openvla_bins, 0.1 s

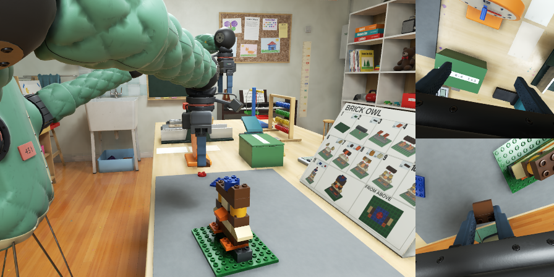R -15 49 692, 1 98 22, 2 22 -98, 30. L 71 -202 1189, 1 98 22, -26 -21 94, 110. Camera 358, -1 -98 -22

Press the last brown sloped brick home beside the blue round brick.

133 124 117 129 157 135 0 128 128 128 128 128 128 255
